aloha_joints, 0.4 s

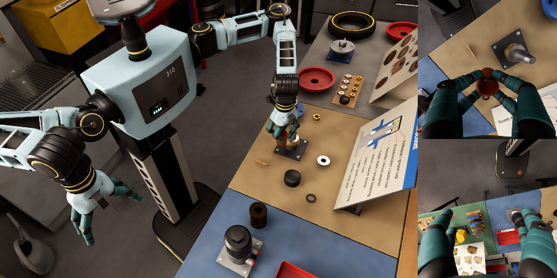R joints 25 123 -3 124 -51 92 116, 318 -353 394, 0 0 -100, 0 100 0, 112, tips 19 -66 131, 19 66 131, -19 66 131, -19 -66 131. L joints 90 65 -100 122 -95 81 127, 402 236 169, 1 -1 -100, 33 94 -1, 14, tips 19 15 129, 19 -15 129, -19 -15 130, -19 16 129. Torso joints 832. Base. Camera 736 -374 951, -51 42 -75, 74 66 -13
[1.576, 1.141, -1.743, 2.125, -1.659, 1.417, 2.221, 0.12, 0.019, 0.015, 0.129, 0.019, -0.015, 0.129, -0.019, -0.015, 0.130, -0.019, 0.016, 0.129, 0.432, 2.148, -0.056, 2.161, -0.898, 1.606, 2.027, 1.00, 0.019, -0.066, 0.131, 0.019, 0.066, 0.131, -0.019, 0.066, 0.131, -0.019, -0.066, 0.131, 0.832, 0.000, 0.000, 0.000]

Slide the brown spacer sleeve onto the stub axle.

[1.625, 1.383, -1.684, 2.103, -1.592, 1.511, 1.952, 0.00, 0.018, 0.009, 0.127, 0.019, -0.005, 0.126, -0.019, -0.005, 0.126, -0.019, 0.005, 0.126, 0.429, 2.149, -0.055, 2.160, -0.899, 1.605, 2.027, 1.00, 0.019, -0.066, 0.131, 0.019, 0.066, 0.131, -0.019, 0.066, 0.131, -0.019, -0.066, 0.131, 0.832, 0.000, 0.000, 0.000]
